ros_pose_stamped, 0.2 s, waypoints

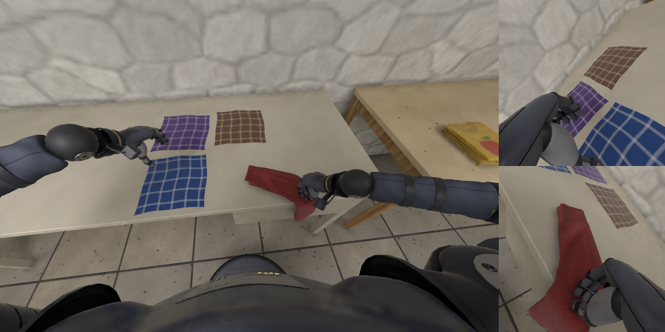R 369 -240 818, -9 -5 -99, 87 48 -10, 4, tips 15 38 124, 21 58 125, 4 56 125, -12 53 122, -28 55 110. L 497 262 972, 13 -5 -99, -93 34 -14, 69, tips 15 -4 124, 21 -89 125, 4 -89 125, -12 -89 122, -27 -90 109. Base. Head -5 55. Camera 122 -6 1393, 57 -5 -82, -9 -100 0
right_pose: {position: {x: 0.3685, y: -0.2400, z: 0.8183}, orientation: {x: -0.508, y: -0.860, z: 0.044, w: 0.027}}
right_gripper: {position: 0.0037}
right_thumb: {thumb_x: 0.0153, thumb_y: 0.0383, thumb_z: 0.1238}
right_index: {index_x: 0.0210, index_y: 0.0578, index_z: 0.1248}
right_middle: {middle_x: 0.0039, middle_y: 0.0562, middle_z: 0.1246}
right_ring: {ring_x: -0.0123, ring_y: 0.0531, ring_z: 0.1219}
right_little: {little_x: -0.0276, little_y: 0.0548, little_z: 0.1095}
left_pose: {position: {x: 0.4966, y: 0.2619, z: 0.9720}, orientation: {x: -0.573, y: 0.816, z: -0.059, w: 0.041}}
left_gripper: {position: 0.0694}
left_thumb: {thumb_x: 0.0150, thumb_y: -0.0044, thumb_z: 0.1244}
left_index: {index_x: 0.0210, index_y: -0.0887, index_z: 0.1251}
left_middle: {middle_x: 0.0036, middle_y: -0.0890, middle_z: 0.1252}
left_ring: {ring_x: -0.0125, ring_y: -0.0893, ring_z: 0.1215}
left_little: {little_x: -0.0271, little_y: -0.0903, little_z: 0.1088}
base: {forward: 0.0000, left: 0.0000, turn_left: 0.000}
head: {pan: -0.087, tilt: 0.959}

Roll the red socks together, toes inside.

right_pose: {position: {x: 0.3633, y: -0.2435, z: 0.8172}, orientation: {x: -0.508, y: -0.860, z: 0.045, w: 0.028}}
right_gripper: {position: 0.0040}
right_thumb: {thumb_x: 0.0153, thumb_y: 0.0380, thumb_z: 0.1239}
right_index: {index_x: 0.0210, index_y: 0.0572, index_z: 0.1252}
right_middle: {middle_x: 0.0039, middle_y: 0.0564, middle_z: 0.1247}
right_little: {little_x: -0.0276, little_y: 0.0547, little_z: 0.1096}
left_pose: {position: {x: 0.4967, y: 0.2617, z: 0.9720}, orientation: {x: -0.573, y: 0.816, z: -0.059, w: 0.041}}
left_gripper: {position: 0.0696}
left_thumb: {thumb_x: 0.0150, thumb_y: -0.0041, thumb_z: 0.1244}
left_index: {index_x: 0.0210, index_y: -0.0883, index_z: 0.1251}
left_middle: {middle_x: 0.0037, middle_y: -0.0892, middle_z: 0.1252}
left_ring: {ring_x: -0.0124, ring_y: -0.0895, ring_z: 0.1216}
left_little: {little_x: -0.0271, little_y: -0.0911, little_z: 0.1088}
